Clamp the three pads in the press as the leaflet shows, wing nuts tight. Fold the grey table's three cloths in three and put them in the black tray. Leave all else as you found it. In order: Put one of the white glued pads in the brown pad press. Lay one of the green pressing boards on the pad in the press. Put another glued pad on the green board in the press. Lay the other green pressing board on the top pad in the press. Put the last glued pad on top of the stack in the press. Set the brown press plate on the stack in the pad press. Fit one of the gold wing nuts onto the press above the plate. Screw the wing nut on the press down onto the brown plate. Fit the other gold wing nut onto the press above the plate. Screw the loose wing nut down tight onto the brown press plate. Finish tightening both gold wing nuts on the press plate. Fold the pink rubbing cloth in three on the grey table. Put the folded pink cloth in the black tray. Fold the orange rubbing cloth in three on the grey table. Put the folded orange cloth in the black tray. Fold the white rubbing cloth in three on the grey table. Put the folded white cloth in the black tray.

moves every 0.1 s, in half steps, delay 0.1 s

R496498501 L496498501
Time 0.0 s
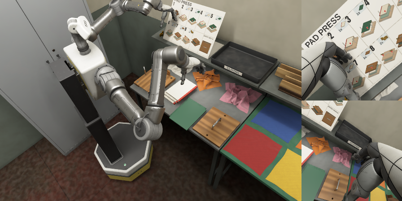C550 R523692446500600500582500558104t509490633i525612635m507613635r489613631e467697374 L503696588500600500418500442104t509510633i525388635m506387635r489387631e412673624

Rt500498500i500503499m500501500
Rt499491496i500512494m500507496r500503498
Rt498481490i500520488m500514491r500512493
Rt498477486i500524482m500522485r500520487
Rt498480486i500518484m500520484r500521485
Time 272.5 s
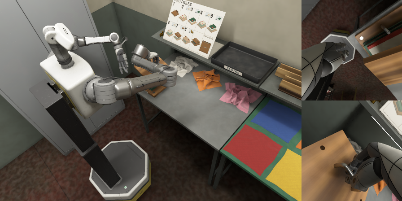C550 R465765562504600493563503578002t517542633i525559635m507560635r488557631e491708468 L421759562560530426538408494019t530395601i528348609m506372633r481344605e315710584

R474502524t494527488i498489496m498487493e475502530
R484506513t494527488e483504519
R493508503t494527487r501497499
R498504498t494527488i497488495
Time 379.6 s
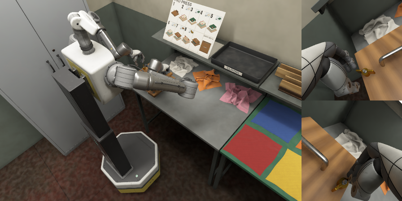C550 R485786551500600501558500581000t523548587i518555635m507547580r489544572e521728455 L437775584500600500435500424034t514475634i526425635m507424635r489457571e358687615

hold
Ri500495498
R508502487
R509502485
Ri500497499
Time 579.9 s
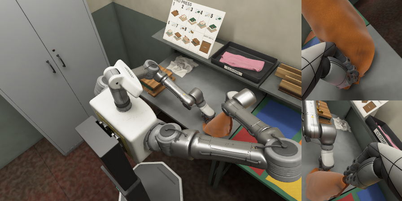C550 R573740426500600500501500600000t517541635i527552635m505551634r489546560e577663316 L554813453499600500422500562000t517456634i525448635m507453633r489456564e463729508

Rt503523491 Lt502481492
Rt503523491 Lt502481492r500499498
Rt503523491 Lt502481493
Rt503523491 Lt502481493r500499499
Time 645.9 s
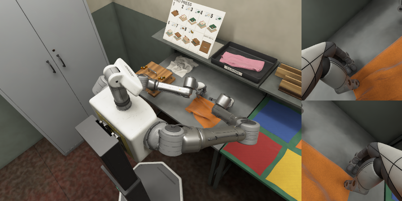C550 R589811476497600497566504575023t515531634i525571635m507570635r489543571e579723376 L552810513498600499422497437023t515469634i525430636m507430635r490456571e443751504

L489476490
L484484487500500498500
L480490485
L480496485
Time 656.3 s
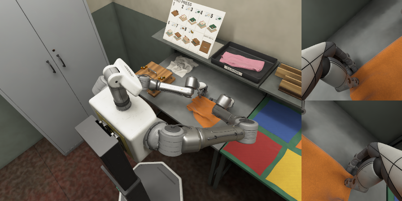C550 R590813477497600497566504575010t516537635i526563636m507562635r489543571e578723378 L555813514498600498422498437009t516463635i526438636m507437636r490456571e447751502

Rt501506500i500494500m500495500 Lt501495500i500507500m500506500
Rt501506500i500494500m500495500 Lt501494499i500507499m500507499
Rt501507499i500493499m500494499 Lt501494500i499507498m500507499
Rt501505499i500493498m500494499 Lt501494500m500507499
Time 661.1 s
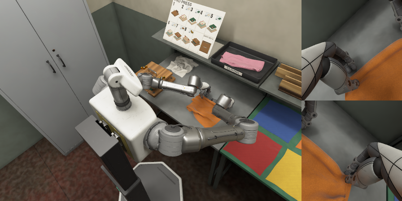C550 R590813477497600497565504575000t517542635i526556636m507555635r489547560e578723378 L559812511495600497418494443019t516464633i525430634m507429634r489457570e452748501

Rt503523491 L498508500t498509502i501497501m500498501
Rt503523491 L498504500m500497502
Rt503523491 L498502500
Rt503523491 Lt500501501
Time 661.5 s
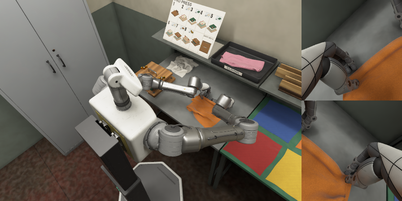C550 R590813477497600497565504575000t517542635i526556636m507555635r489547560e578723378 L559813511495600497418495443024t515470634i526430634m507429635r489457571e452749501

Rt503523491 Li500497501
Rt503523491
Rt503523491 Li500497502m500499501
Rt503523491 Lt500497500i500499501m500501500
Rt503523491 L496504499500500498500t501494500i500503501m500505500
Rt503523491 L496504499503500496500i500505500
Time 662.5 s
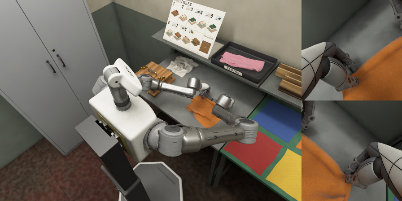C550 R589813477497600497566504575000t517542635i526556636m507555635r489547560e578723378 L559813511498600499418498443009t516462635i525437635m507437635r489457571e450750501

Rt503523491 Lt501494500i500505500m500505500
Rt503523491 Lt501494500i500506500m500505500
Rt503523491 Lt501493500i500506500m500505500
Rt503523491 Lt501493499i500507499m500506499
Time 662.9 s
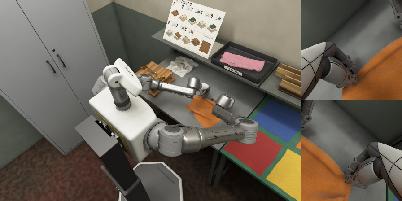C550 R589813477497600497566504575000t517542635i526556636m507555635r489547560e578723378 L559813511498600499418497443001t517459635i526442636m507442636r489457571e450750501

Rt503523491 Lt501497499i500507498m500506499
Rt503523491 Lt501493498i499504499m500502499
Rt503523491 Lt502485496i497507498m500505497r500499498
Rt503523491 Lt503477492i496510496m499508495r500500497
Rt503523491 Lt503474490i496512495m499510494r500500497
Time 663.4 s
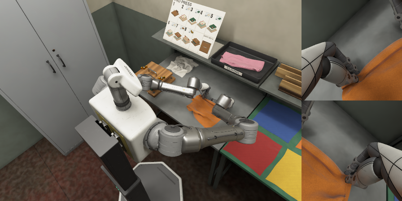C550 R589813477497600497566504575000t517542635i526556636m507555635r489547560e578723378 L559813511498600499418497443000t517457636i526445636m507444636r489456570e450750501

Rt503523491 L496506499t503475490r500500497
Rt503523491 Lt503476490r500500497
Rt503523491 Lt503476491r500500497
Rt503523491 Lt503477491r500500497
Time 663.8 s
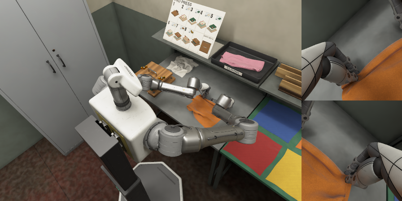C550 R590813477497600497566504575000t517542635i526556636m507555635r489547560e578723378 L559813511498600499418498443000t518455635i526444636m507445635r489456566e450750501

R498502498t503523491 L496504499t503477491r500499497
R498498498500498498500t503523491 L496498499t503477491r500499497
R496490497t503523491 L494492499t503477491r500499497
R495482495t503523491 L492484497t503477491r500499498
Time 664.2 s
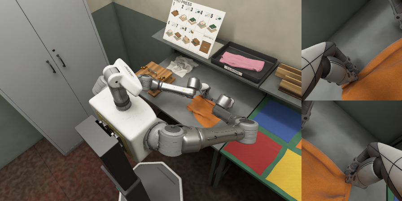C550 R590813477498600497565503576000t517542635i526556636m507555635r489547560e579723377 L559813511498600499418497443000t518454635i526443636m507445635r489456563e450750501

R493476495502498498500t503523491 L493476495t503478491
R493472493t503523491 L491472492t503478491r500498499
R491470494502496498500t503523491 L491470492500502498500t503478491
R493468495t503523491 L493468493t503478491
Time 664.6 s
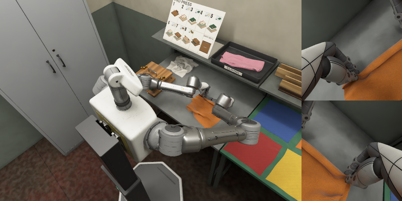C550 R589808476499600499564502577000t517542635i526556636m507555635r489547560e580720374 L558808510498600499418498443000t518454635i526443637m507444635r489454561e448749503

R493470495500496500500t503523491 L493470493t503478491
R493472495t503523491 L493472493t503478491
R495472495500498498500t503523491 L493474495502500498500t503478491
R494476497502498498500t503523491 L495476495502502498500t503478491
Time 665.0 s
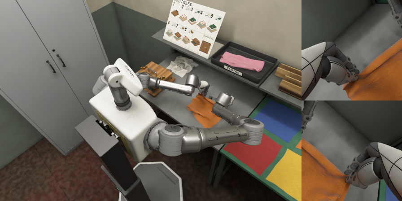C550 R588803475499600499562501578000t517542635i526556636m507555635r489547560e582717372 L556803509499600499418499443000t518454635i526443637m507444635r489453560e447748505

R494480497t503523491e504486501 L495480495t503478491e502488511
R496488497500498500500t503523491 L496486497t503478491
Rt503523491 Lt503478491
Rt503523491 Lt503478491
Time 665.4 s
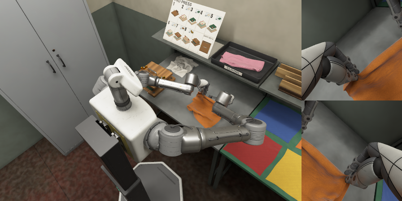C550 R587799474500600500561500579000t517542635i526556636m507555635r489547560e583715372 L556800508500600500417500444000t518454635i526443637m507444635r489453560e446746506

Rt503523491 Lt503478491
R496496499t503523491 L496496497t503478491
R493486495t503523491 L493486493t503478491
R489474490t503523491 L488474490t503478491
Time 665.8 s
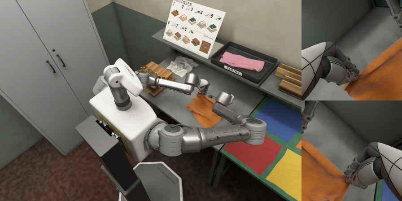C550 R587799474500600500561500579000t517542635i526556636m507555635r489547560e583714371 L556799508500600500417500444000t518454635i526443637m507444635r489453560e446746507

R486460487500498500500t503523491 L484462487t503478491
R482452485500496500500t503523491 L481452483t503478491
R481440483500496500500t503523491 L479442480t503478491
R481434481t503523491e511456484 L477434478t503478491
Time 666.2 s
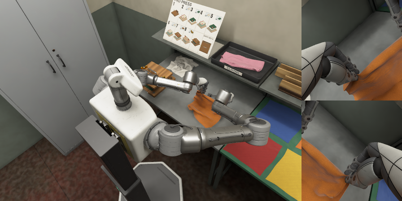C550 R584789471500600500560500580000t517542635i526556636m507555635r489547560e585709367 L552789504500600500417500444000t518454635i526443637m507444635r489453560e444745509

R481426483500498500500t503523491e511448486 L479426480t502478491
R483426483498498500500t503523491e510444489 L481424483t502478491
R484424485t503523491 L485422483t502478491
R486422486t503523491 L488420486t503478491e513464518
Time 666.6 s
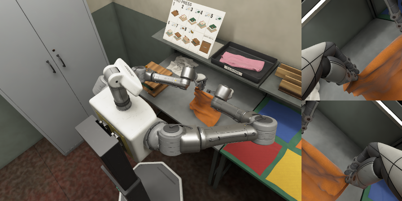C550 R581774468500600500559500581000t517542635i526556636m507555635r489547560e587698364 L549774500500600500417500444000t518454635i526443637m507444635r489453560e443740513

R490418486t503523491 L490418486t502478491
R490420486t503523491 L490418486t502478491
R492418487t503523491 L492418487t502478491
R494418487t503523491e500442488 L494420489t502478491
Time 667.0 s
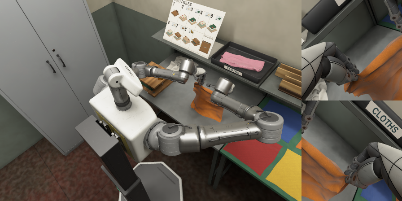C550 R579758465500600500559500581000t517542635i526556636m507555635r489547560e588687360 L547758498500600500417500444000t518454635i526444636m507445635r489453560e446732516

R496418489t503523491 L498420489t503478491
R499418492t503523491 L500418490t503478491
R502420490t503523491 L504418490t503478491
R504420490t503523491 L506418491t503478491e529450507
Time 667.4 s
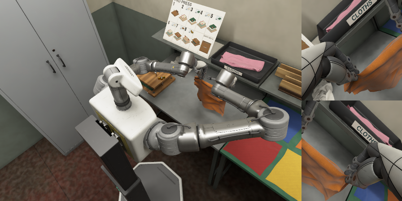C550 R579741463500600500559500581000t517542635i526556636m507555635r489547560e588676356 L547742496500600500417500444000t518454635i526444636m507445635r489453560e451724517

R508418491502500500500t503523491 L508420491500500500500t503478491
R509418493502500498500t503523491e492454487 L509418493500500498500t503478491
R512420492t503523491e490452486 L513418492502500498500t503478491
R513420492502500498500t503523491 L513420492503500496500t503478491
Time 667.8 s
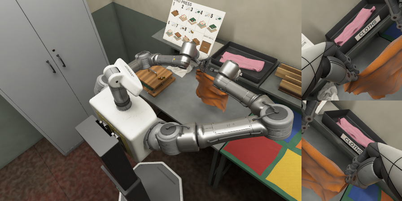C550 R582725461501600501559499581000t517542635i526556636m507555635r489547560e586666352 L550725494501600500417501444000t518454635i526444636m507445635r489453560e458714517

R515420492503500496500t503523491 L514422490503500496500t503478491
R515420492503500496500t503523491 L515420492503500496500t503478491e522432502
R515420492505500497500t503523491 L515422492503500496500t502478491e517418505
R515420492505500497500t503523491 L515422496503500494500t503477491e516428501
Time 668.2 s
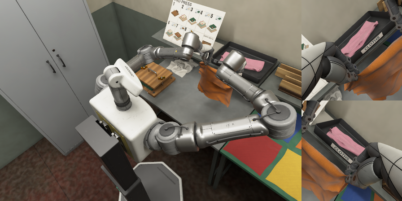C550 R586709460503600504559495581000t517542635i526556636m507555635r489547560e584659348 L554709493503600503417504444000t518454635i526443636m507446635r489453560e463700517

R515420494503500496500t503523491 L515422494503500494500t502478491
R515420496503500496500t503523491 L517420495503500494500t502478491e517434493
R517424497505500497500t503523491e490474498 L517422497503500494500t502478491e509424495
R518422499505500497500t503523491 L518420501503500494500t502478491e510428491
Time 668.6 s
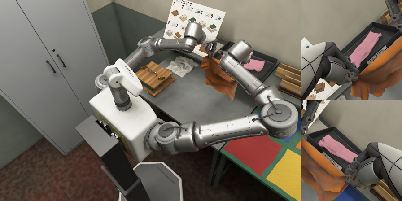C550 R589695459505600506558492581000t517542635i526555636m507555635r489547560e582655346 L558695492506600504417507444000t518454635i526443636m507446635r489453560e466690516

R520422501505500497500t503523491 L520422503503500494500t502478491
R520426503505500497500t503523491 L520426503503500494500t502478491
R521430506505500497500t503523491 L522430504503500494500t502478491
R519436505503500496500t503523491 L519436505503500494500t502478491
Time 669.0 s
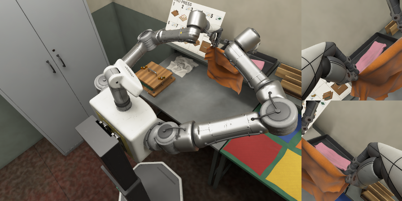C550 R595678460506599510558488580000t517542635i526555636m507555635r489547560e580649346 L563678493509599507418511444000t518454635i526443636m507446634r489453560e470675513

R517442505503500494500t503523491e496482513 L517442505503500494500t502478491
R515446505505500495500t503523491e496482512 L515448505503500494500t502478491
R513452504t503523491 L513454504503500494500t502478491
R512460502502500498500t503523491 L512460504503500494500t502478491
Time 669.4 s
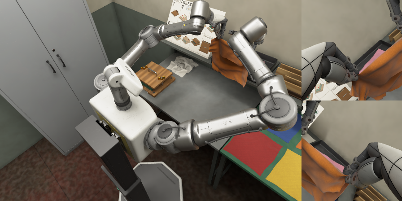C550 R599668461509599512558485580000t517542635i526555636m507555635r489547560e579646347 L567668494511599508418514444000t518454635i526443636m507446634r489453560e472669510

R510468504502500498500t503523491 L510468504t502478491
R506474503503500496500t503523491 L506474503t502478491
R502484502t503523491 L502484502500500498500t502478491
Rt503523491 Lt502478491
